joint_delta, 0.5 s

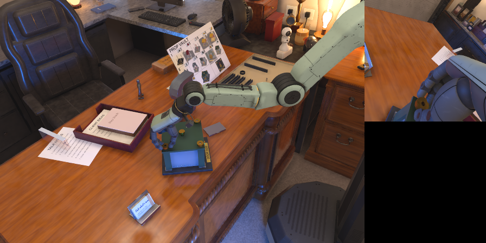R joints -30 34 68 -6 -66 12, 708 369 156, 0 2 -100, 94 34 1, 18, tips 19 36 148, 31 74 150, 8 72 150, -13 52 67. Torso joints 727. Base. Camera 243 1076 983, 36 -67 -65, -91 -41 -8

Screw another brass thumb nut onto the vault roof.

R494519465484506510495t500502500i500499500m500500500r500500500
